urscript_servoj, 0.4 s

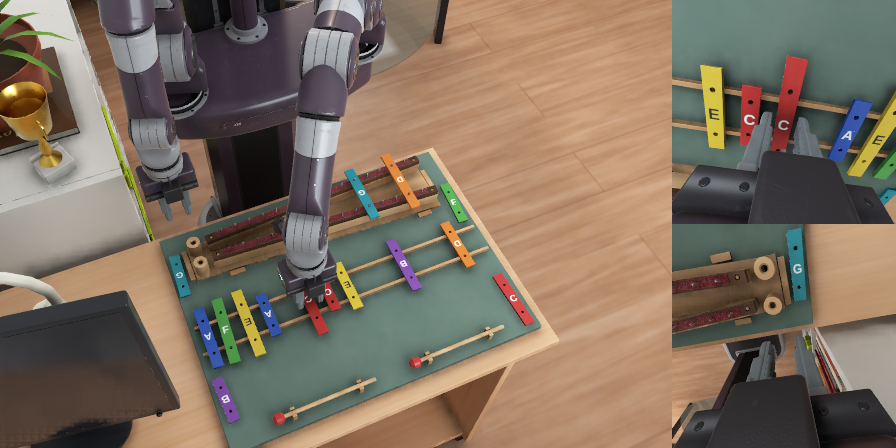R joints 20 0 30 137 0 13 -20, 256 -260 118, 1 0 -100, -1 -100 0, 26. L joints -33 54 19 62 0 45 32, 485 -88 38, 0 0 -100, -1 -100 0, 29. Torso joints 646. Base. Camera 1063 -299 1189, -51 23 -83, 40 92 1
servoj([0.3471, 0.0036, 0.5211, 2.3893, 0.0051, 0.2203, -0.3443]) # right
rq_move(184) # right
servoj([-0.5770, 0.9385, 0.3245, 1.0905, 0.0018, 0.7890, 0.5645]) # left
rq_move(177) # left
set_torso([0.646])
set_base([0.000, 0.000, 0.0000])

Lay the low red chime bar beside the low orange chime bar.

servoj([-0.5785, 0.9390, 0.3304, 1.0933, -0.0006, 0.7727, 0.5676]) # left
rq_move(255) # left
